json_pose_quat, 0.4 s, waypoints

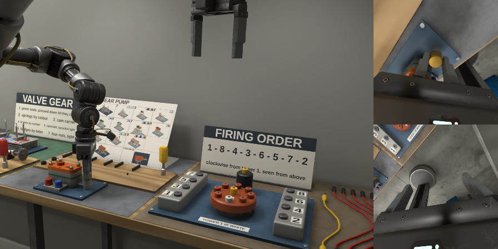R 499 -389 486, 0 0 -100, 0 -100 0, 110. L 438 171 57, 0 1 -100, -52 -85 -1, 29. Camera 36 -891 484, 60 77 -22, 79 -61 3
{"right": {"position": [0.499, -0.389, 0.486], "rotation": [0.000, -1.000, 0.000, 0.000], "gripper": 0.110}, "left": {"position": [0.438, 0.171, 0.057], "rotation": [0.003, -0.962, 0.272, -0.001], "gripper": 0.029}}

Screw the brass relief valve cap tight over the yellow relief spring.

{"right": {"position": [0.499, -0.390, 0.485]}, "left": {"rotation": [0.002, -0.730, 0.684, -0.002], "gripper": 0.024}}
